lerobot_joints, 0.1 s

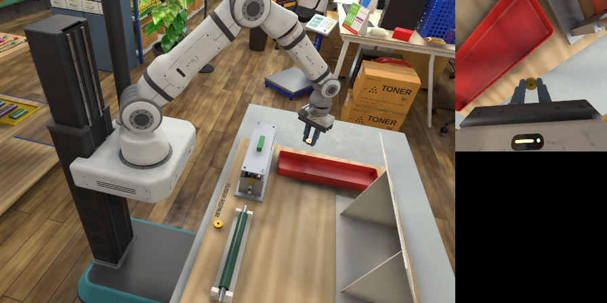R joints -26 40 95 0 45 -31, 574 256 81, 0 1 -100, -84 54 0, 23. Torso joints 484. Base. Camera 439 -695 733, -13 77 -63, 97 23 7
{"j1.pos": -26.4, "j2.pos": 39.6, "j3.pos": 95.3, "j4.pos": 0.5, "j5.pos": 44.7, "j6.pos": -31.0, "grip.pos": 21, "t1.pos": 484.1, "forward.pos": 0.0, "left.pos": 0.0, "turn_left.pos": 0.0}

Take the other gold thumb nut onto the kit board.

{"j1.pos": -25.9, "j2.pos": 44.5, "j3.pos": 91.9, "j4.pos": 0.3, "j5.pos": 43.2, "j6.pos": -11.8, "grip.pos": 12, "t1.pos": 484.2, "forward.pos": 0.1, "left.pos": 0.0, "turn_left.pos": 0.0}
